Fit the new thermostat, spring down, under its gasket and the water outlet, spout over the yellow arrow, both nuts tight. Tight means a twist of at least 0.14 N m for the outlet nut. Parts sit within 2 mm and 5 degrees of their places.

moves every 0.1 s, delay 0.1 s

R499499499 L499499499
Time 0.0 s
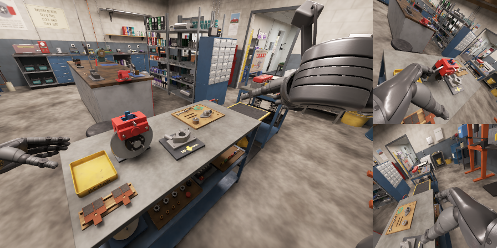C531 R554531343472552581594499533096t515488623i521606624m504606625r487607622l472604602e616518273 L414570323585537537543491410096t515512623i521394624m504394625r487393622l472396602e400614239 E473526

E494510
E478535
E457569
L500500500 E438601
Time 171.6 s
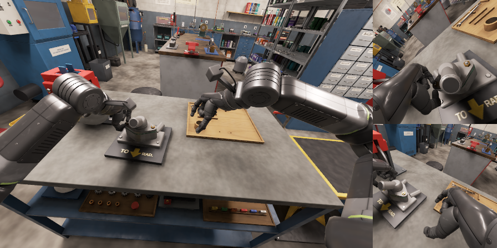C539 R514569341460591493483500599047t515504624i515589624m506543575r490540566l479539560e612543297 L451588350500600507488507401007t516467606i517433609m506457574r490460566l478461560e408576264 E474528

L508500508i501506498
L501499511
L494500510i499500500
L488500505i500499500
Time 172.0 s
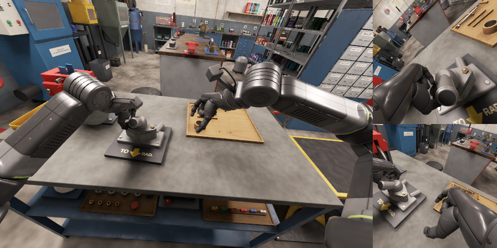C539 R514569341460591493483500599047t515504624i515589624m506543575r490540566l479539560e612543297 L454588354500600506488506401007t518470607i518439607m506457574r490460566l478461560e411575267 E474528

L484500500
L484501496t497497498e489500493
L488501492
L493501488t494497498
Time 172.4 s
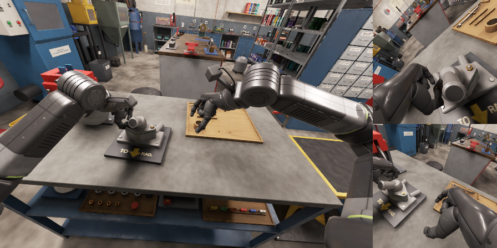C539 R514570341460591493483500599047t515504624i515589624m506543575r490540566l479539560e611543298 L449588354500600507488506401007t519469607i518438607m506457574r490460566l478461560e409575266 E474528

L505499487t498499499
L512498491t500500501
L515498497t501501501i500501500
L514499503
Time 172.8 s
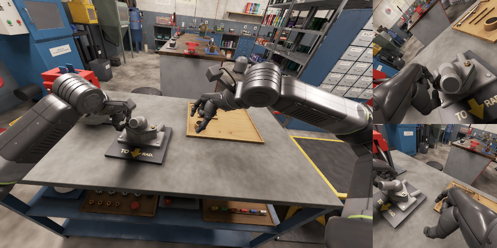C539 R514569341460591493483500599047t515504624i515589624m506543575r490540566l479539560e612543297 L451588350500600507488507401008t517468606i517433609m506457574r490460566l478461560e407575264 E474528

L508499508i501505499
L500499511
L494500510i500501500
L488499506
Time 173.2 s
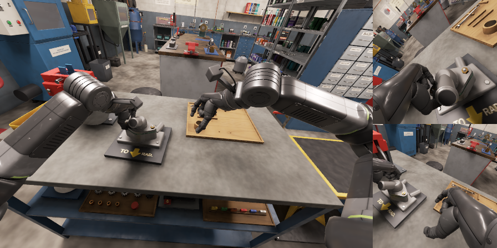C539 R514569341460591493483500599047t515504624i515589624m506543575r490540566l479539560e612543297 L454588354500600506488506401007t518470606i518438608m506457574r490460566l478461560e411574267 E474528

L484500501i500499500
L484501496
L488501491t495496498
L496501487t496497498
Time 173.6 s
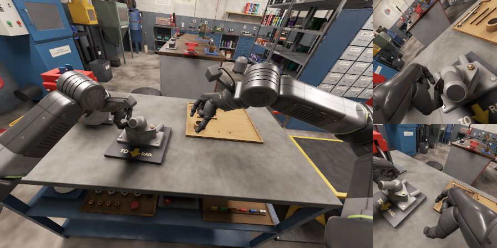C539 R514570341460591493483500599047t515504624i515589624m506543575r490540566l479539560e612543298 L449588354500600507488507401007t519469607i518437608m506457574r490460566l478461560e409574266 E474528

L505499487t498498499
L512499491t499500500i500502500
L514499498t501501501
L514499504i500504499
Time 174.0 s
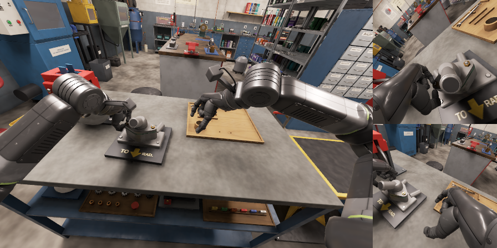C539 R514569341460591493483500599047t515504624i515589624m506543575r490540566l479539560e612543297 L451588350500600507488507401007t516467606i517433609m506457574r490460566l478461560e408576264 E474528

L508500507i501506498
L500499510
L493499509i500501500
L488499506i500499500
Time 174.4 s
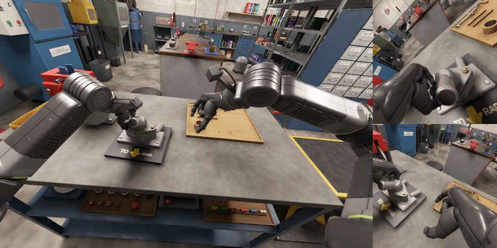C539 R514569341460591493483500599047t515504624i515589624m506543575r490540566l479539560e612543297 L454588354500600506488506401007t518469606i518439607m506457574r490460566l478461560e411575267 E474528

L485500501
L484501496
L487501494
Lt496498498
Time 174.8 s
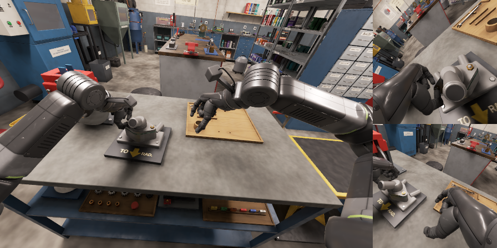C539 R514570341460591493483500599047t515504624i515589624m506543575r490540566l479539560e612543298 L449588354500600507488506401007t519469607i518438607m506457574r490460566l478461560e409575266 E474528

L499499497t498499499
Lt498500500
Lt500501500
L500498498t501501501
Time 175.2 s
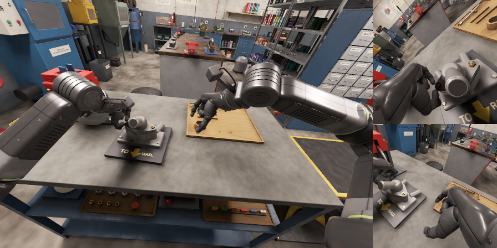C539 R514569341460591493483500599047t515504624i515589624m506543575r490540566l479539560e612543297 L449588353500600507488507401006t516468606i518438607m506457574r490460566l478461560e408575265 E474528

L501499494
L504499489
L508499490
L513498494499500499500
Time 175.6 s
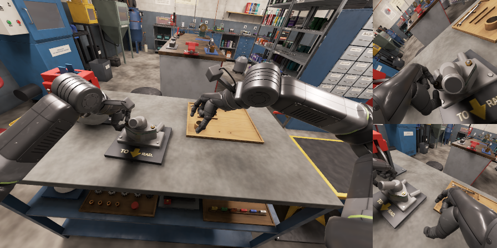C539 R514569341460591493483500599047t515504624i515589624m506543575r490540566l479539560e612543297 L450588351500600507488507401007t517469606i518435608m506457574r490460566l478461560e408576264 E474528

L515499501
L512499506i501505499
L504499510i500505499
L497499511i500501500
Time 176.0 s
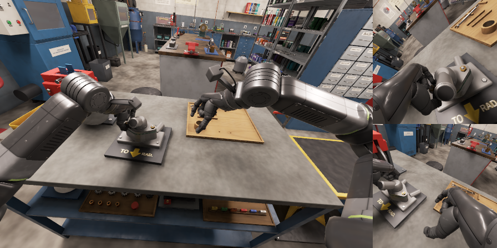C539 R514569341460591493483500599047t515504624i515589624m506543575r490540566l479539560e612543297 L454588352501600506488506401007t517469606i518437608m506457574r490460566l478461560e410575266 E474528

L490499508
L486499503
L484500498e491498495
L485500492
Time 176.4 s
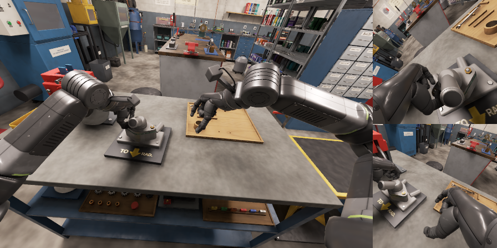C539 R514569341460591493483500599047t515504624i515589624m506543575r490540566l479539560e611543298 L452588355502600506487506401009t523471607i518438608m506457574r490460566l478461560e411574267 E474528

L489500488t494497499
L499500486t496497499
L509499490t499499500
L514498494t500501500
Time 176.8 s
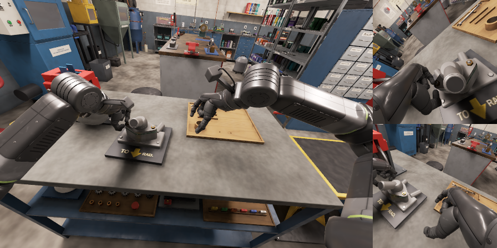C539 R514570341460591493483500599047t515504624i515589624m506543575r490540566l479539560e612543297 L449588351501600506488506401006t517468606i518437608m506457574r490460566l478461560e408575264 E474528

L516499501t501501500
L517499506
L508500510500501501500i501505498
L498499511i500502499
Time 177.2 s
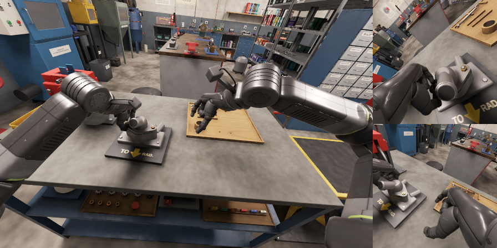C539 R514570341460591493483500599047t515504624i515589624m506543575r490540566l479539560e612543297 L454588352501600506488506401007t517469606i518437608m506457574r490460566l478461560e410575266 E474528

L489499508
L486499503i500499500
L484500497
L485500492t495498499
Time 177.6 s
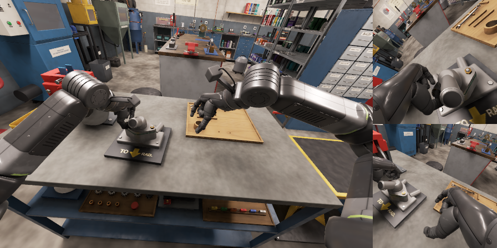C538 R514570341460591493483500599047t515504624i515589624m506543575r490540566l479539560e611543298 L452588355501600506487506401008t523471607i518438608m506457574r490460566l478461560e410574267 E474528

L489500488
L499500487t496498499
L509498489t499499500
L514498494
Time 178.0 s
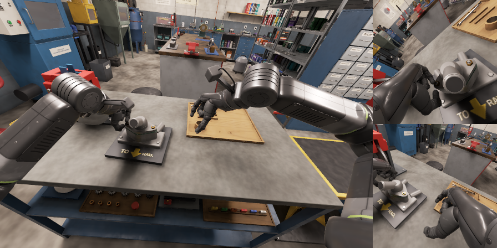C539 R514570341460591493483500599047t515504624i515589624m506543575r490540566l479539560e612543297 L450588351501600506488506401007t516468606i518436608m506457574r490460566l478461560e408575264 E474528

L516498501t501501500
L515499506i501505499
L504499510i501505499
L497499511i500502500
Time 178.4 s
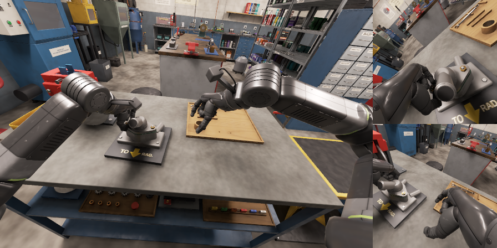C539 R514570341460591493483500599047t515504624i515589624m506543575r490540566l479539560e612543297 L454588352501600506488506401007t517469606i518437608m506457574r490460566l478461560e410575266 E474528

L490499508i499500500
L486499503t500499500i500499500
L484500498
L485500492t495497499
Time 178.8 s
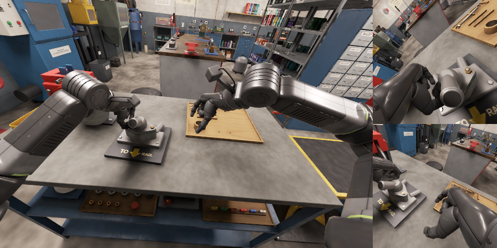C538 R514570341460591493483500599047t515504624i515589624m506543575r490540566l479539560e611543298 L451588355501600506487506401009t523471608i518437608m506457574r490460566l478461560e410574267 E474528

L491500489t494496498
L501499487t497498499
L509498489t499500500
L513498494t501501501
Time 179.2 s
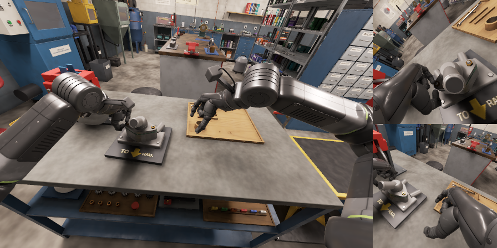C539 R514570341460591493483500599047t515504624i515589624m506543575r490540566l479539560e612543297 L450588351501600506488506401006t517468606i518436608m506457574r490460566l478461560e408576264 E474528

L515499501i500503499
L511500506i500505498
L503499510i500505499
L497499511i500501500
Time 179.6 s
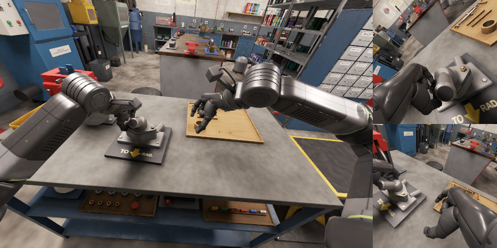C539 R514570341460591493483500599047t515504624i515589624m506543575r490540566l479539560e612543297 L454588352501600506488506401007t518469607i518437608m506457574r490460566l478461560e410575266 E474528

L491499508
L486500503t499498499i500499500
L485501498
L486501493t496496498e488501493
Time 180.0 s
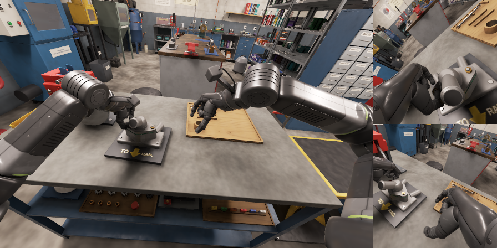C538 R514570341460591493483500599047t515504624i515589624m506543575r490540566l479539560e612543298 L451588355501600506487506401009t522471608i518437608m506457574r490460566l478461560e410575267 E474528

L491500489t494496498
L500499486t497497498
L509498489t499500500
L513498494t501501501
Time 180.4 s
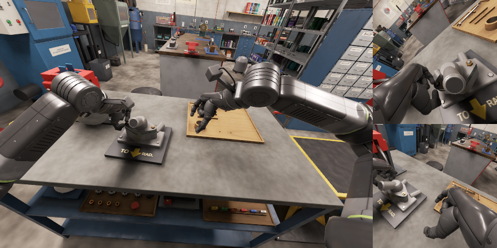C539 R514569341460591493483500599047t515504624i515589624m506543575r490540566l479539560e612543297 L450588351501600506488506401006t516467605i518436608m506457574r490460566l478461560e408575264 E474528

L515499501
L511500506i501505499
L503501510i501505499
L497499511i500501500
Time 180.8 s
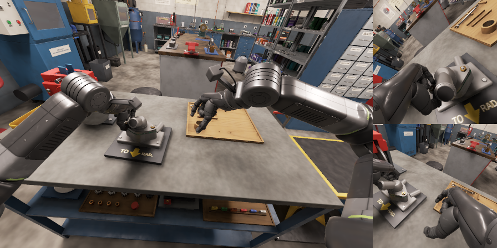C539 R514569341460591493483500599047t515504624i515589624m506543575r490540566l479539560e612543297 L454588353501600506488506401006t517468607i518438608m506457574r490460566l478461560e410574266 E474528

L490499508
L486499504
L484500498t498497498
L486501493t496496498
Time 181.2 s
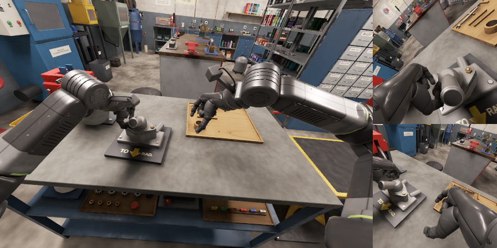C538 R514569341460591493483500599047t515504624i515589624m506543575r490540566l479539560e612543298 L451587355501600506487506401009t522471608i518438608m506457574r490460566l478461560e410574267 E474528

L491501489t494496498
L501499486
L509498488t499500500
L513499493t501501500
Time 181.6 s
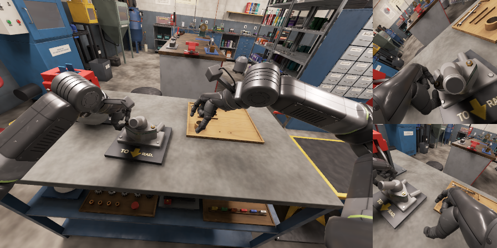C539 R514570341460591493483500599047t515504624i515589624m506543575r490540566l479539560e612543297 L450588351501600506488506401006t516467606i518436609m506457574r490460566l478461560e408575264 E474528

L515499501
L511500506i501505498
L503499510i501505498
L497499511i500501499
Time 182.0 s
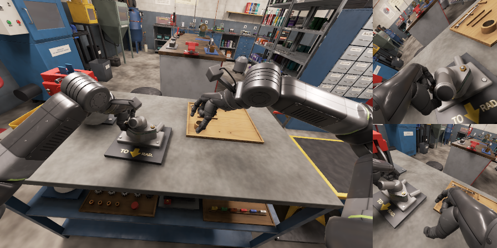C539 R514569341460591493483500599047t515504624i515589624m506543575r490540566l479539560e612543297 L454588352501600506488506401006t517469606i518437608m506457574r490460566l478461560e410575266 E474528

L490499508
L486499504t500499500
L485500499t498498499
L487500494t496497498
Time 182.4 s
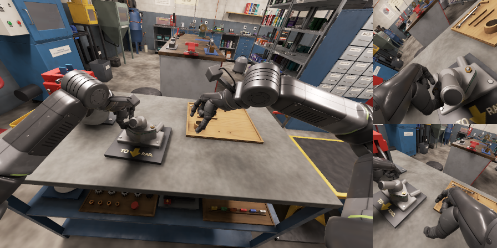C538 R514569341460591493483500599047t515504624i515589624m506543575r490540566l479539560e612543298 L451587355501600506487506401009t522471608i518438607m506457574r490460566l478461560e411574267 E474528

L490500494t494496498
hold
L500498497t500500501
Lt501501501
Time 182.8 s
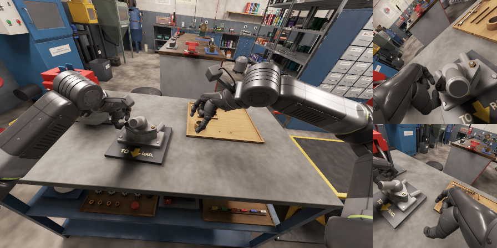C539 R514569341460591493483500599047t515504624i515589624m506543575r490540566l479539560e612543297 L449588353501600506488506401005t516468606i518438607m506457574r490460566l478461560e409575265 E474528

hold
L500499496
L501499491
L506498489
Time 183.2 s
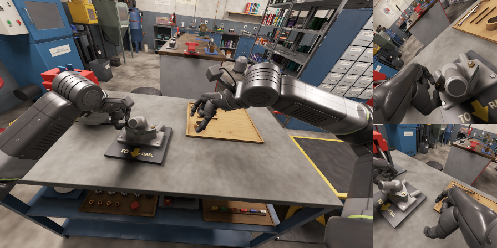C539 R514569341460591493483500599047t515504624i515589624m506543575r490540566l479539560e612543297 L449588352501600506488506401006t517469607i518438607m506457574r490460566l478461560e408575265 E474528

L511498492
L515499498500500500500i500502500
L513500504i501505499
L508500508
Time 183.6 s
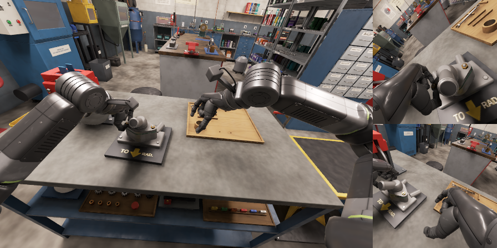C539 R514569341460591493483500599047t515504624i515589624m506543575r490540566l479539560e612543297 L453587350501600506488506401008t517469607i517434609m506457574r490460566l478461560e409576265 E474528

L501498511
L494499510i500500499
L488499506i500499500
L485499500e492497496
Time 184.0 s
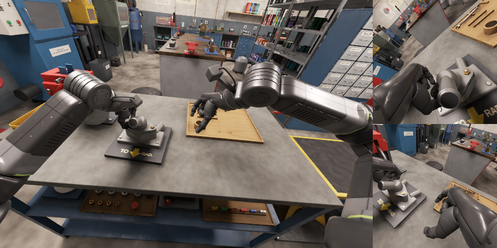C539 R514569341460591493483500599047t515504624i515589624m506543575r490540566l479539560e612543297 L453587354501600506488506401008t520471607i518438607m506457574r490460566l478461560e412574267 E474528

L484500494
L486500490t494498498
L490500487
L503499487t496499499
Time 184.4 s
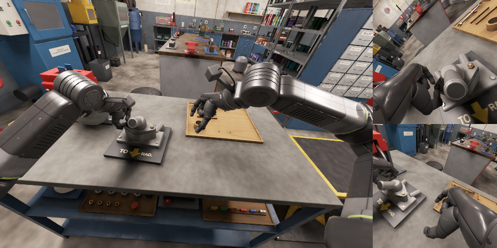C539 R514570341460591493483500599047t515504624i515589624m506543575r490540566l479539560e612543297 L449588352501600506488506401006t518469606i518437608m506457574r490460566l478461560e407575264 E474528

L512498491t499500500
L516499498t501500501i500501500
L518499504
L517499508i501504498
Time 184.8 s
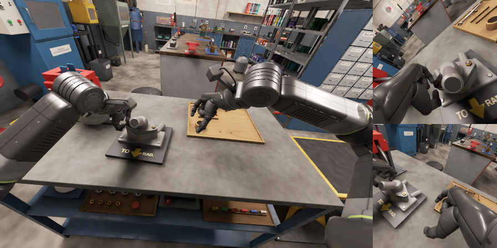C539 R514569341460591493483500599047t515504624i515589624m506543575r490540566l479539560e613543297 L451587351500600506490506401007t517468606i517435609m506457574r490460566l478461560e408575265 E474528

L509499511
L495499510i500501500
L486499506
L484499500
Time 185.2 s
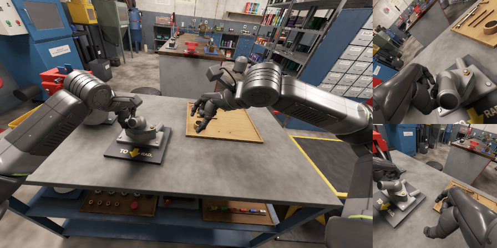C539 R514569341460591493483500599047t515504624i515589624m506543575r490540566l479539560e612543297 L453587355501600506488506401008t521470607i518438608m506457574r490460566l478461560e411573267 E474528

L484500494t497499499
L487501489
L490501487
L502499487t495499499
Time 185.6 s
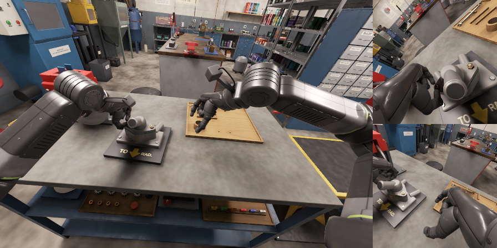C539 R514570341460591493483500599047t515504624i515589624m506543575r490540566l479539560e612543297 L449588352500600506488506401007t519469606i518437608m506457574r490460566l478461560e408574265 E474528

L512498491t499500500
L516498498
L518499504
L517499508i501504498
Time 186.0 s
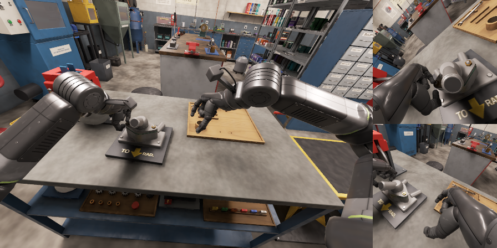C539 R514569341460591493483500599047t515504624i515589624m506543575r490540566l479539560e613543297 L451587351500600506490506401007t517469606i517435609m506457574r490460566l478461560e409575265 E474528

L507500511
L494499510i500501499
L486499506
L484499500i500499500
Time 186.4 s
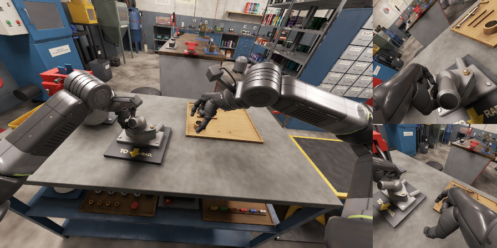C539 R514569341459591493483500599047t515504624i515589624m506543575r490540566l479539560e612543297 L453587354501600506488506401008t519470607i518438607m506457574r490460566l478461560e411574267 E474528

L484500494
L487500489t494498499
L490500487
L503499487t497499499
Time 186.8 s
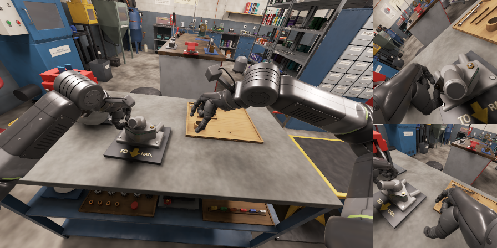C539 R514570341460591493483500599047t515504624i515589624m506543575r490540566l479539560e612543297 L449588352501600506488506401007t518469606i518437607m506457574r490460566l478461560e408575265 E474528

L512498491t499500500
L516498498t500500501i500501500
L518499504
L516499508t501500500i501504499
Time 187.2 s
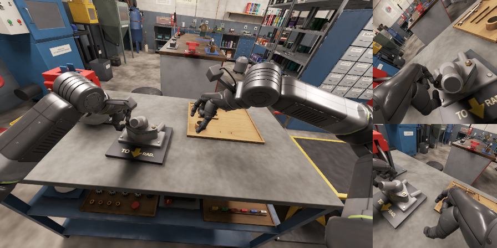C539 R514569341460591493483500599047t515504624i515589624m506543575r490540566l479539560e613543297 L452587351501600506489506401008t517469606i517434609m506457574r490460566l478461560e409575265 E474528

L503500511i501504499
L493499510i500501500
L487499506
L485499500
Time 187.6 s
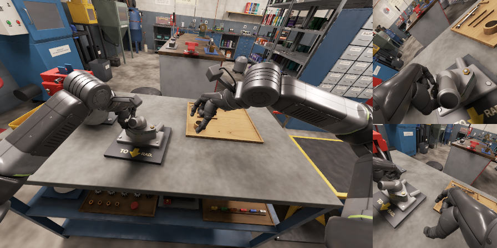C539 R514569341460591493483500599047t515504624i515589624m506543575r490540566l479539560e612543297 L453587354501600506488506401008t520470607i518438608m506457574r490460566l478461560e411574267 E474528

L484500494t496498499
L487500490e488501492
L490500487
L503498487t497499500
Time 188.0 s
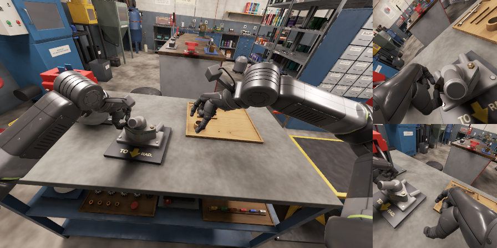C539 R514570341460591493483500599047t515504624i515589624m506543575r490540566l479539560e612543297 L449588352501600506488506401006t518469606i518438608m506457574r490460566l478461560e408575265 E474528

L512498491t499500500
L516498498t501500500
L518499504
L516499508i501504498
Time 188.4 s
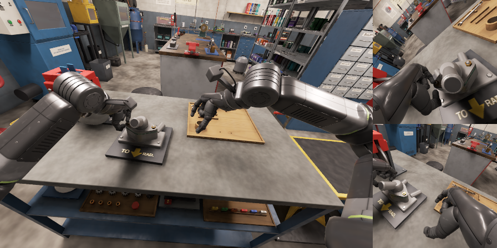C539 R514570341460591493483500599047t515504624i515589624m506543575r490540566l479539560e613543297 L452587351501600506489506401008t517468606i517434609m506457574r490460566l478461560e408575264 E474528

L503500511
L493499510i500501499
L487499506
L484499500t499500500i500499500
